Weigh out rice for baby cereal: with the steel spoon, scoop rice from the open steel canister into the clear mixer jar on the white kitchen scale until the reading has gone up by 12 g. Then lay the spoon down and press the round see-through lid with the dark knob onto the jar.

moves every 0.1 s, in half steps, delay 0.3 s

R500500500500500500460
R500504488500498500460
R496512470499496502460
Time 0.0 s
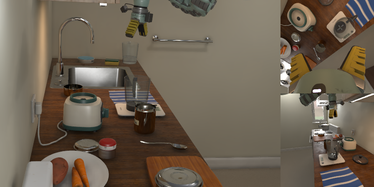C517 R497575695491600498544506589087e541534697

R493526443499494502500
R491540414501490503500e494526462
R492548395500490504460e495526456
R496550388497490505460e494526453
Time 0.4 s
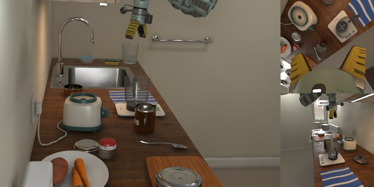C517 R496577691490600498543506590086e541535696

R505552388495490504460
R510550389494492506464
R520550390495494504500
R524550392495496504500
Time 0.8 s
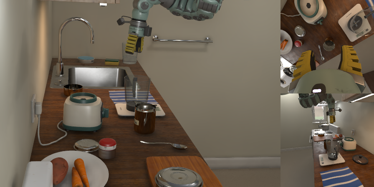C517 R495588668488599496536508593058e539540687

R533554397494498503500
R540558401
R545564408495500502500
R551568416497502501500
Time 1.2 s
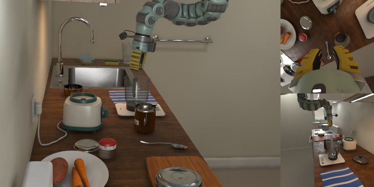C517 R499599645485599492531512594028e539548676

R554578432502504501500
R555588446506506501500
R553598470511506501500
R545606498518506505500
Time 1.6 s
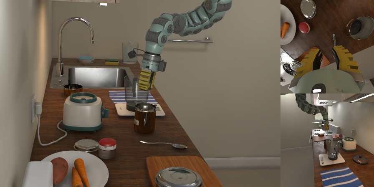C517 R509613625485598490532515594028e543558664

R529600518520504509500
R515586531521502512500
R502556529516500509500
R500524516
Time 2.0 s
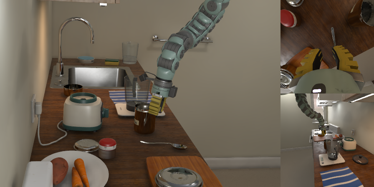C517 R520635620483598500536506593028e548568655

R500504504502500501500
hold
hold
R503506499
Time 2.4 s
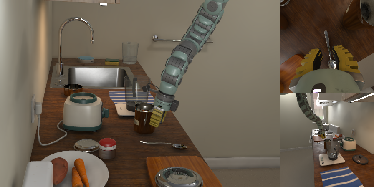C517 R521645624478597508536500593028e551573650

R508516498
R517532494500498500500
R527550488500496500500
R532560488500496500500
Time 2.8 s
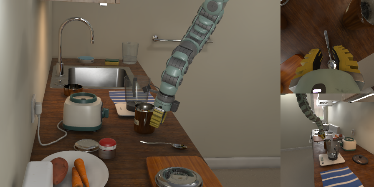C517 R521646624478597509536500593028e552573650

R528556491499496502500
R520548493
R509538496500498500500
R504526497
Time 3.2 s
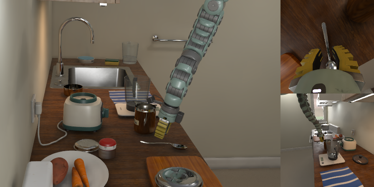C517 R527657622477597508534500594028e554577644

R503516499e495498465
R502508501e496498479
Re498500492
R497500501
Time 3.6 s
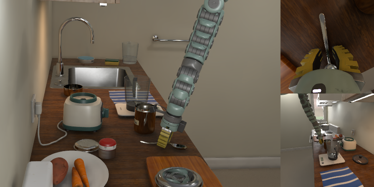C517 R529665621477597508533500594028e554578633

hold
R498500499
hold
hold
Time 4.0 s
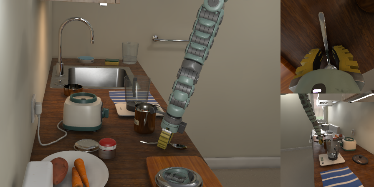C517 R529665621477597508533500594028e554578630

R502500501500500500480
hold
hold
R498500499
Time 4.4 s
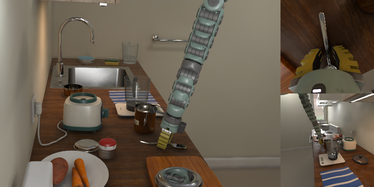C517 R529665621477597508533500594028e553577629

hold
hold
hold
hold
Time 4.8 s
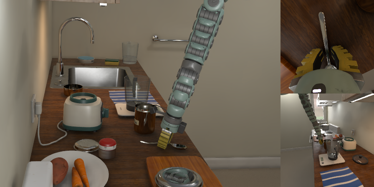C517 R529665621477597508533500594018e554577629

hold
hold
R503500502499506497500
R508500502497514496500
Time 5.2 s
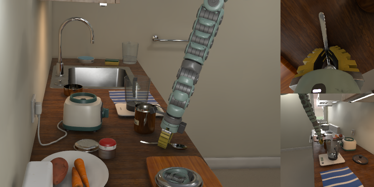C517 R529665621477597508533500594007e553577629

R513500505497526496500
R519502506497538494500
R521502507493546492497
R522500506493550492500
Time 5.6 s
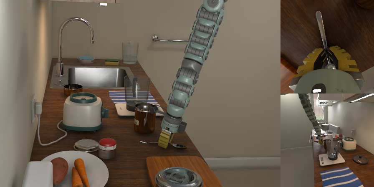C517 R530665621479597509540500592007e554578631

R523500508493550492500
R521500507492550493500
R521502512492548493500
R519502511491548495500
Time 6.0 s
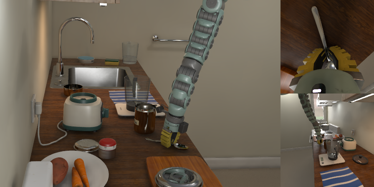C517 R534666623488599510568501573007e554578634

R515502511491550495500
R513502510490550497500
R514500508490550497500
R516500509492550498507
